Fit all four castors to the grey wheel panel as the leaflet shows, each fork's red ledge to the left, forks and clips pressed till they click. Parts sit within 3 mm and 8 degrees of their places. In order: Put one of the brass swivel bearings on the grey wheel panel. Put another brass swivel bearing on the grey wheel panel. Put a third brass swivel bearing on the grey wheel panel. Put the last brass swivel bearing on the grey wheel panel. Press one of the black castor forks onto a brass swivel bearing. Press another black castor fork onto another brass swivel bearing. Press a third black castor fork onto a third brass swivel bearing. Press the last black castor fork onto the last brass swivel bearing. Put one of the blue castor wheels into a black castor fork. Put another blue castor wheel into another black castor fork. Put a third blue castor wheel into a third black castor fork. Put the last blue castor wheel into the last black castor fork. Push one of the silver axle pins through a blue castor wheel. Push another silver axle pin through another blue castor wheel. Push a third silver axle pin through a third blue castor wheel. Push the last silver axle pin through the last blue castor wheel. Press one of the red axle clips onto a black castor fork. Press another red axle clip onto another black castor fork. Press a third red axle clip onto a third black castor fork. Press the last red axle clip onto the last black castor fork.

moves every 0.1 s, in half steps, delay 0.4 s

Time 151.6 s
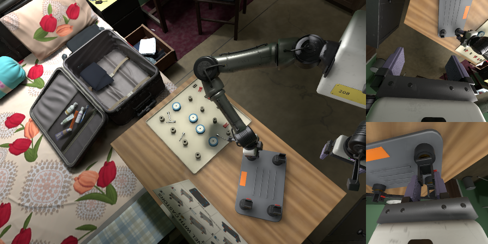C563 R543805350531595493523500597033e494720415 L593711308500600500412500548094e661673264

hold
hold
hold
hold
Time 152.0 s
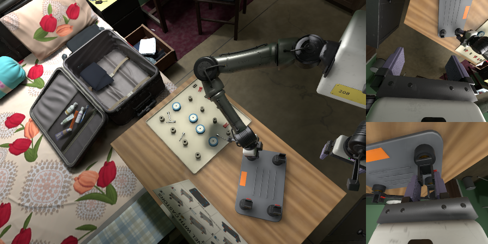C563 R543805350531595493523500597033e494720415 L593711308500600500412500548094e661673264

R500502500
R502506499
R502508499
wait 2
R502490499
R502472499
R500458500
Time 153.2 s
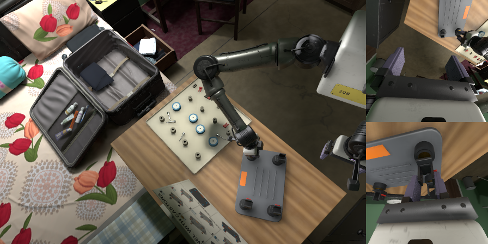C563 R543802350530595493523500597033e494719415 L593711308500600500412500548094e661673264

hold
hold
hold
hold
hold
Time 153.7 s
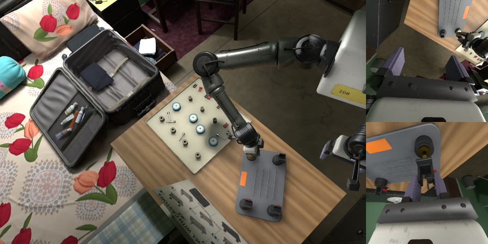C563 R543797350531595493523500597033e494717417 L593711308500600500412500548094e661673264

hold
R500502500501500502500
R500508500
R500510500501500502500
R500512500502500504500
R500512500
R499510498
R498510501
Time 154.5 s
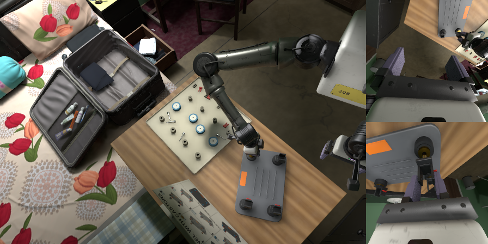C563 R543799350530595493523500597033e494718417 L593711308500600500412500548094e661673264

R498512501
R500512500
R500512500
R500512500
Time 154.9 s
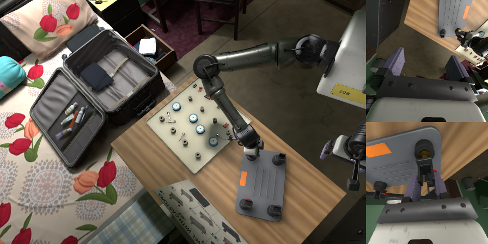C563 R543801350528596494523499597033e494719415 L593711308500600500412500548094e661673264

R500510500
R500510500501500502500
R498510501
R498512501
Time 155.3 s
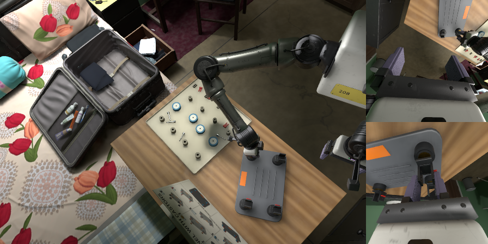C563 R543803350529596494523499597033e494720415 L593711308500600500412500548094e661673264

R498508501
R500500500
hold
hold
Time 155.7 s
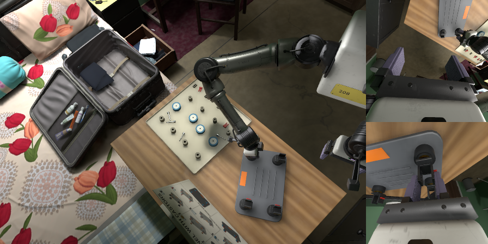C563 R543806350528596494523499597033e494721414 L593711308500600500412500548094e661673264

hold
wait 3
R498504501
R498508501
R498508501
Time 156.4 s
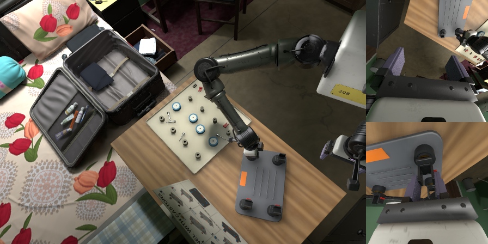C563 R543806349528596494523499597033e494721414 L593711308500600500412500548094e661673264

hold
R498508501
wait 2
R498494501
R498476501
R498462501
R498456501
R500468500
hold
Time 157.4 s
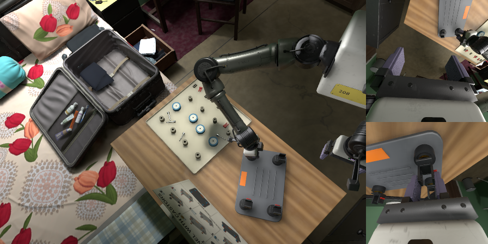C563 R543805349528596494523499597033e494720415 L593711308500600500412500548094e661673264

hold
hold
hold
hold
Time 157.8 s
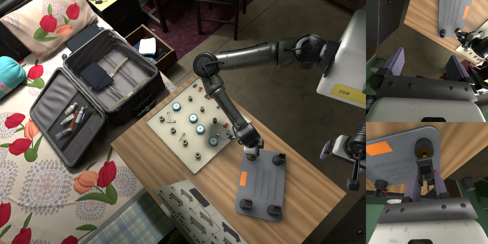C563 R543797350528596494523499597033e494718417 L593711308500600500412500548094e661673264

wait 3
R500500500499500498500
R497504499498500496500
R496508500497500495500
R498510501495498496500
R500512500
R500512500499500498500
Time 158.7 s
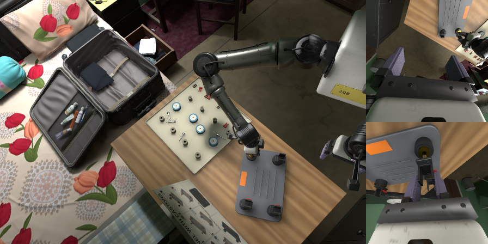C563 R543797350528596494523499597033e494718417 L593711308500600500412500548094e661673264

R500512500
R500510500
R500510500
R500512500
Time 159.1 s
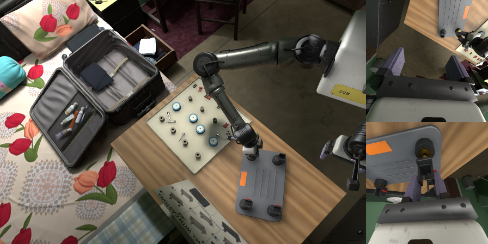C563 R542800350531595492522501598033e494718418 L593711308500600500412500548094e661673264

R500512500
R500512500
R500510500
R500510500
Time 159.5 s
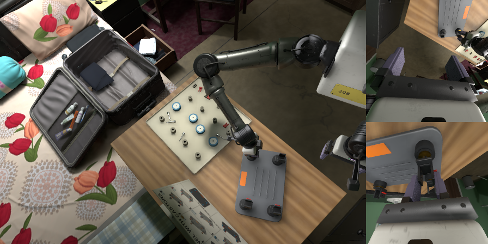C563 R542802350532595492522501597033e494719417 L593711308500600500412500548094e661673264

hold
hold
hold
R499506498
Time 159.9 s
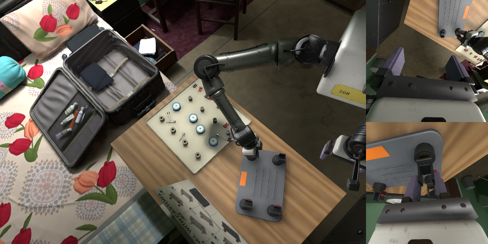C563 R542804350532595492523501597033e494720416 L593711308500600500412500548094e661673264

R499512498
R500514500
R500518500
hold
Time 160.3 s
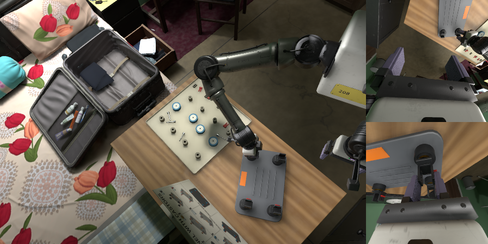C563 R542805350532594492523501597033e494721416 L593711309500600500412500548094e661673264

hold
hold
R497508499
R497502499
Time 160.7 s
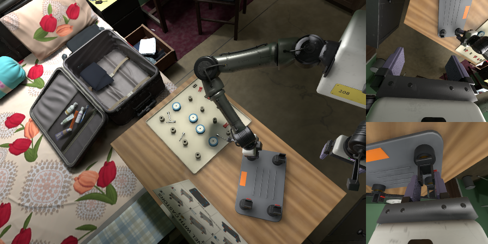C563 R543806350532594492523500597033e495721416 L593711309500600500412500548094e661673264

R497498499
R497496499
hold
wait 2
R500498500
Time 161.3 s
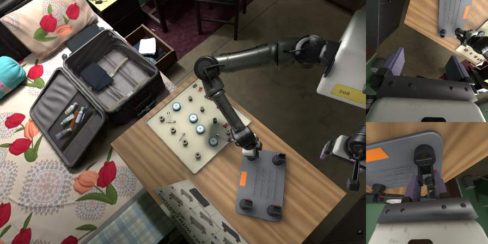C563 R542806350532594492522500597033e495721416 L593711308500600500412500548094e661673264

R500500500500500500512
hold
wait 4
R498498501
R498488501
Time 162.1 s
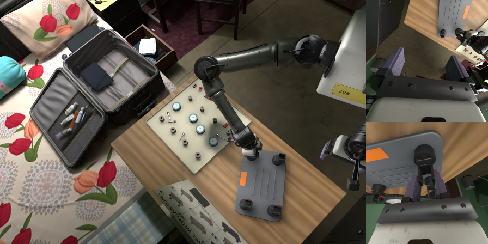C563 R542806350532594492522500597038e495721416 L593711308500600500412500548094e661673264

R491478505500498500522
R468470516499494498500
R438470529500488496500
R414478544500482491500
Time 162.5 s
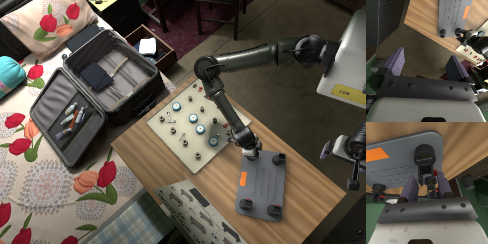C563 R542805350532594492522500597045e494721416 L593711308500600500412500548094e661673264

R399486549499478489500
R392494553498474487500
R393504554500472487500
R395518554501472488500e501494506
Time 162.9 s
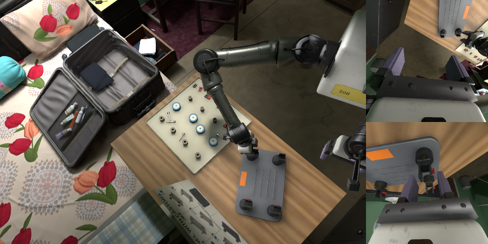C563 R535800353534594494517500598045e494716423 L593711308500600500412500548094e661673264

R402532550501472488500e496506484
R422550537500478491500
R450562525502484495500
R476554514501490497500
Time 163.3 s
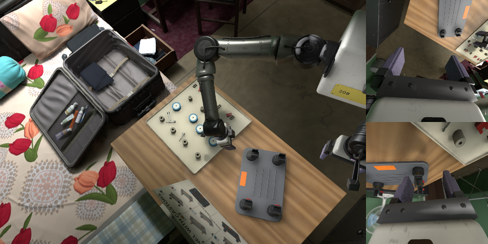C563 R513798364543590500499500600067e496712432 L593711308500600500412500548094e661673264

R491536505500494500500
R498520501
hold
hold
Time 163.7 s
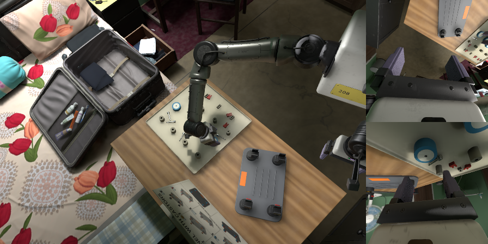C563 R495808372549587508483500599067e495715427 L593711308500600500412500548094e661673264

R500500500
hold
hold
R500504500
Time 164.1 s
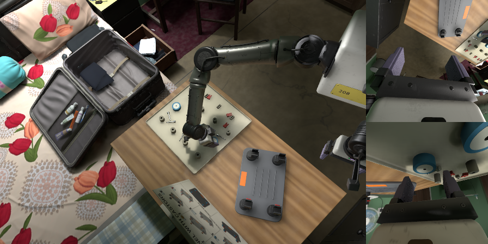C563 R494813373549587509481500598067e495718425 L593711308500600500412500548094e661673264

R499508498
R501516497
R501524497
R499528498502498499500
R499528498
R500520500500500500500
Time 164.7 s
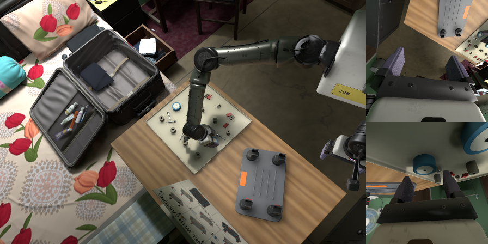C563 R494814373549587509481500598067e495718424 L593711308500600500412500548094e661673264

R500512500
hold
hold
R500500500500500500460
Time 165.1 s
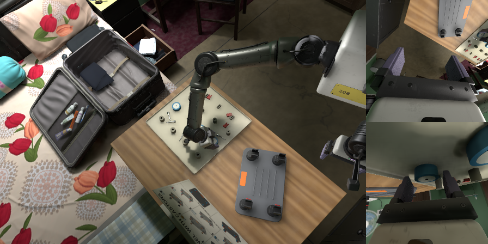C563 R494820372549587510480500598067e495722421 L593711308500600500412500548094e661673264

R501500502500500500460
R500500500500500500460
R500500500
R500500500500500500460
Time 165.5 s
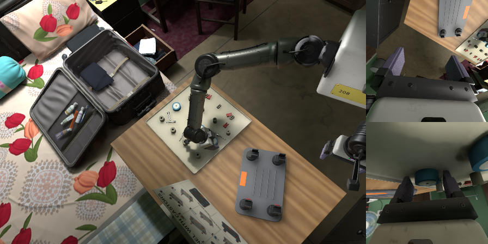C563 R494821372549587510480500598067e495723420 L593711308500600500412500548094e661673264

R500500500500500500460
R500500500500500500490
R500500500500500500490
R500500500500500500490
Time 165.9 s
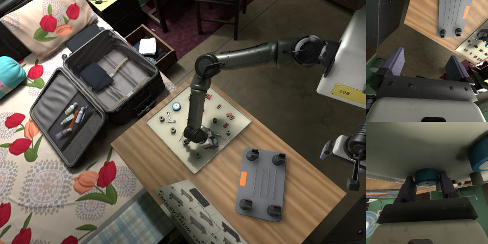C563 R494821373549587510480500598050e495723420 L593711308500600500412500548094e661673264

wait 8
R501502502
hold
hold
R501490502
R500474500
R502450495497494508500
R505430488497488515500
R520420469494482523500e498450530
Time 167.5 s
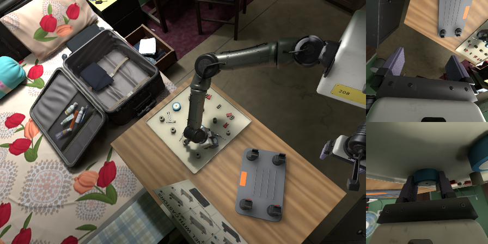C563 R494821373549587510480500598049e495723420 L593711308500600500412500548094e661673264

R536422448490476530500
R550438427487472536500
R558458416484468539500
R563474407479466542500
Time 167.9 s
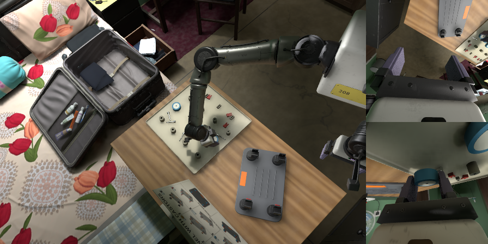C563 R495809371541591511475500597049e495714427 L593711308500600500412500548094e661673264

R564484405475464544500
R562490406470464542500
R563494407467464541500
R563498407465464538500
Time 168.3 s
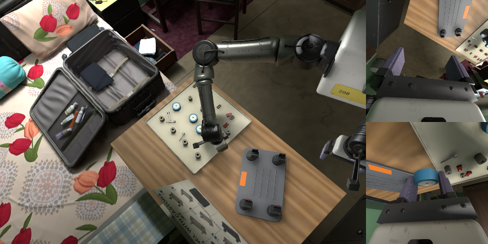C563 R505797357516598508456500590049e494711425 L593711309500600500412500548094e661673264

R565498407462462535500e508536424
R566496404461462533500e512536422
R567496403457464531500e517540424
R571496401457464526500e524546427
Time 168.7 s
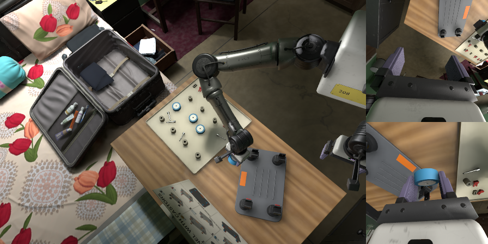C563 R519795337485598486434500575049e493716411 L593711308500600500412500548094e661673264

R575496401458466524500
R574498402461470520500
R573500405463472516500
R563504416470476511500
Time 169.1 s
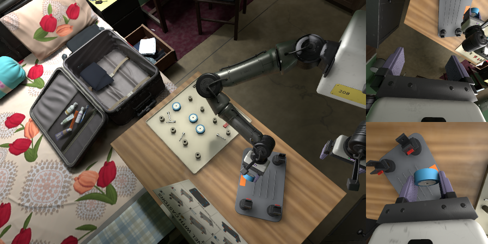C563 R536794314470580448414501551049e497727390 L593711308500600500412500548094e661673264

R551510433477482507500
R532516457487490505500
R514520479495496503500
R504514494
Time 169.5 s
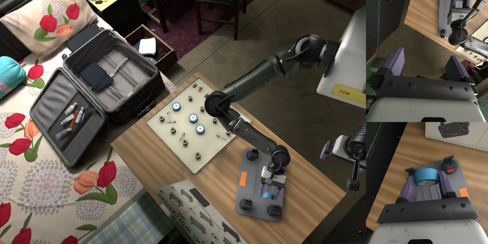C563 R550793295474560425405500533049e503735378 L593711308500600500412500548094e661673264

hold
hold
hold
hold
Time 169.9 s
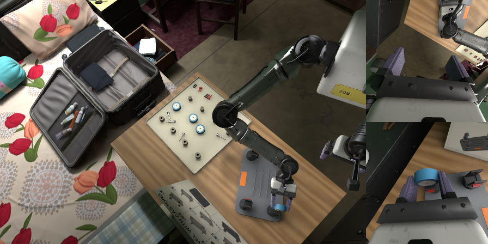C563 R559796285479550416403500524049e509742371 L593711308500600500412500548094e661673264

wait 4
R499502498
R499508498
R499512498
R500512500
R500510500502500499500
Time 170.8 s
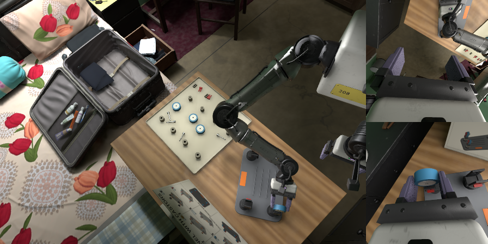C563 R559796285479550416403500524049e509742371 L593711308500600500412500548094e661673264

R500510500
R500510500
R500512500
R500512500
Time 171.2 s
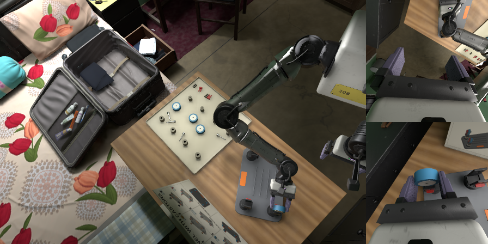C563 R558799285479551416403500524049e510743371 L593711308500600500412500548094e661673264

R500512500
R500512500
R500512500
R500510500
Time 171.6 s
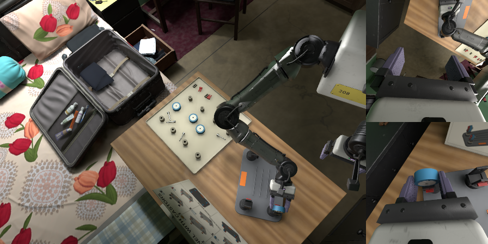C563 R558802284479551416403500524049e511744371 L593711308500600500412500548094e661673264

R498510501
R498510501
R500512500e502500495
R500512500
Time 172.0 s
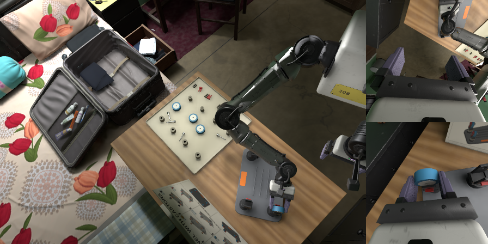C563 R558804284480551416403500524049e511745371 L593711308500600500412500548094e661673264

R500510500
R501510502
R502510499
R502508499
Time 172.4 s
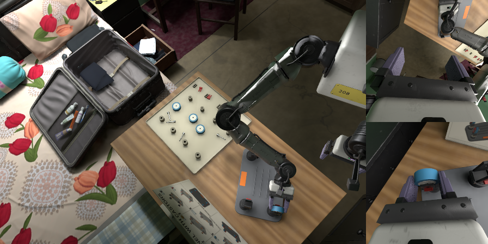C563 R558807284479551416403500524049e512746371 L593711308500600500412500548094e661673264

hold
hold
R498502501500498500512
hold
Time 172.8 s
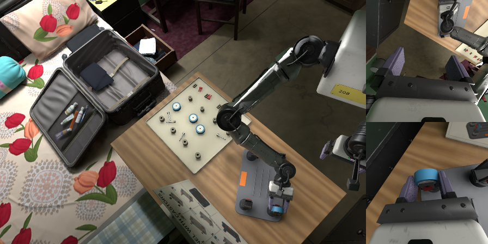C563 R558808284479551416403500524049e513747371 L593711308500600500412500548094e661673264

hold
hold
hold
hold
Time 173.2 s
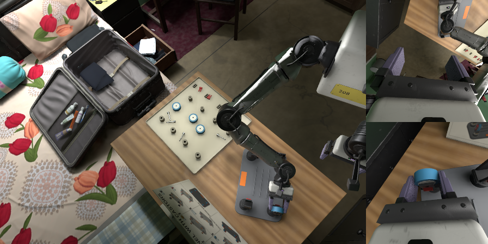C563 R558808284480550416403500523049e513747371 L593711308500600500412500548094e661673264

R500500500
hold
R502492499
R500480500
R498460501500502500500
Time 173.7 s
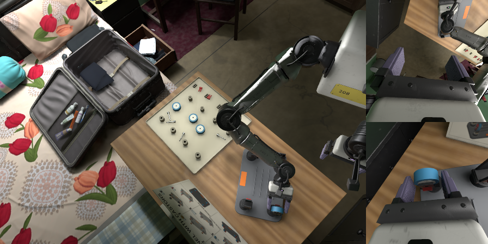C563 R558809285480551416403500523061e513747371 L593711308500600500412500548094e661673264

R496432505
R479424524500506500505
R449442559503516501500
R426468589504524500500
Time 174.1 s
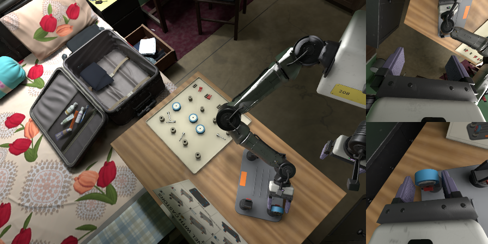C563 R558806285480551416403500523061e511745371 L593711308500600500412500548094e661673264

R417484601504530498500e462474589
R414494604504534498500e470476591
R414500604504538498500e476478591
R413502607504540498500e483478590
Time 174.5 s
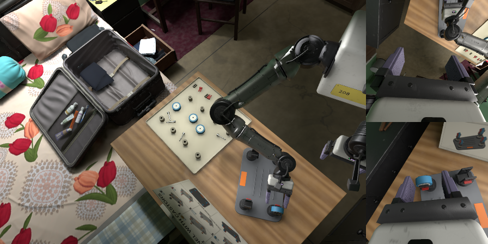C563 R551792293473552419405500531065e503738382 L593711308500600500412500548094e661673264

R413502607504542498500e486474588
R413502607503544496500e491470583
R414502604503546496500
R415504606504546495500
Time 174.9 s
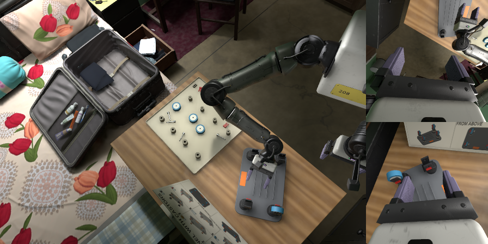C563 R535790313457554428414500551066e499734396 L593711308500600500412500548094e661673264

R416502608504546495500
R416502608503546496500
R418502607503544496500
R419506606502542495500
